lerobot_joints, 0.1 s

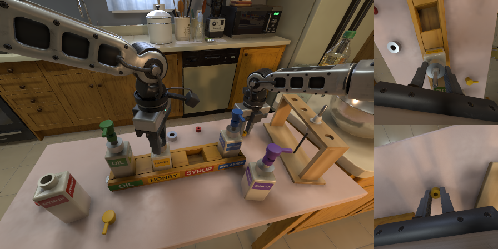R joints 99 48 -118 79 -79 71 26, 510 -327 18, 0 0 -100, 2 -100 0, 20. L joints 122 6 -122 93 -56 64 137, 417 -6 121, 0 0 -100, -92 39 0, 37. Torso joints 402. Base. Camera 123 -18 425, 75 -16 -64, -21 -98 0
{"right_j1.pos": 99.0, "right_j2.pos": 48.4, "right_j3.pos": -118.2, "right_j4.pos": 78.7, "right_j5.pos": -79.2, "right_j6.pos": 70.5, "right_j7.pos": 26.1, "right_grip.pos": 18, "left_j1.pos": 122.0, "left_j2.pos": 5.8, "left_j3.pos": -122.5, "left_j4.pos": 92.7, "left_j5.pos": -55.9, "left_j6.pos": 64.3, "left_j7.pos": 136.6, "left_grip.pos": 34, "t1.pos": 402.1, "forward.pos": 0.0, "left.pos": 0.0, "turn_left.pos": 0.0}

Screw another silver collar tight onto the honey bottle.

{"right_j1.pos": 99.1, "right_j2.pos": 48.4, "right_j3.pos": -118.2, "right_j4.pos": 78.7, "right_j5.pos": -79.2, "right_j6.pos": 70.5, "right_j7.pos": 26.1, "right_grip.pos": 15, "left_j1.pos": 118.7, "left_j2.pos": 7.7, "left_j3.pos": -118.5, "left_j4.pos": 92.8, "left_j5.pos": -60.5, "left_j6.pos": 67.4, "left_j7.pos": 111.5, "left_grip.pos": 26, "t1.pos": 402.0, "forward.pos": 0.0, "left.pos": 0.0, "turn_left.pos": 0.0}
